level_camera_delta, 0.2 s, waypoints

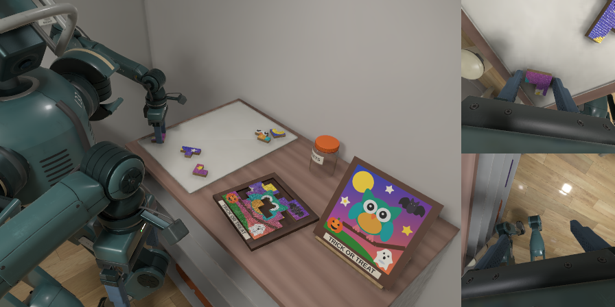R -145 506 349, 0 100 0, -20 0 -98, 110. L -239 733 1053, 0 100 -1, -3 -1 -100, 55. Base. Camera 756, 0 61 79, 100 -1 0

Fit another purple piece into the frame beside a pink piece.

R500500500 L500500500 B500500500
